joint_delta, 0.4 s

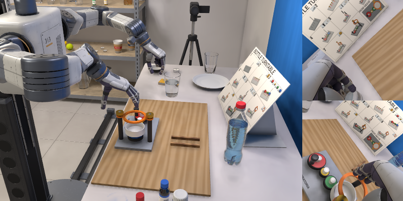R joints 103 43 -107 144 51 -70 85, 383 -71 174, 0 2 -100, 90 43 1, 96, tips 15 -12 123, 21 106 124, 4 106 125, -12 105 122, -28 102 104. L joints 58 81 -63 129 58 -61 45, 470 308 152, 0 0 -100, -99 14 0, 14, tips 15 -26 124, 15 -68 126, 6 -43 74, -9 -40 66, -21 -39 59. Torso joints 641. Camera 632 -1004 689, -13 88 -46, 99 14 0

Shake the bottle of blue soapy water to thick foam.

R503556506446540572473499t500503502i500496502m500496500r500498499l500499500 L500499500500499499501501t500499500i500500500m500500499r500500500l500500500
